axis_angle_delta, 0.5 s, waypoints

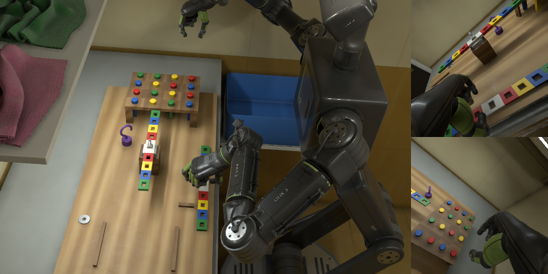R 420 -354 279, 0 0 -100, 100 0 0, 21, tips 15 21 125, 15 72 125, 6 43 74, -10 40 66, -21 39 59. L 361 82 43, 3 0 -100, -100 -1 -3, 26, tips 16 -19 106, 17 -75 107, 6 -44 74, -10 -40 66, -21 -40 59. Base. Camera 388 1103 1161, -2 -74 -67, -100 -3 6

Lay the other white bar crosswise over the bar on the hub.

right position: 0.1 0.0 0.0; thumb: 0.0 0.0 -0.1; index: 0.0 0.0 0.0; middle: 0.0 0.0 0.1; ring: 0.0 -0.1 0.0; little: 0.0 0.0 0.0
left position: -0.6 -0.2 -1.2; rotation: 0.43 0.86 -0.27 0.3; gripper: 2.6; thumb: 0.0 0.0 0.0; index: 0.0 0.0 0.0; middle: 0.0 0.0 0.0; ring: 0.0 0.0 0.0; little: 0.0 0.1 0.1
base: 0.0 0.0 0.0
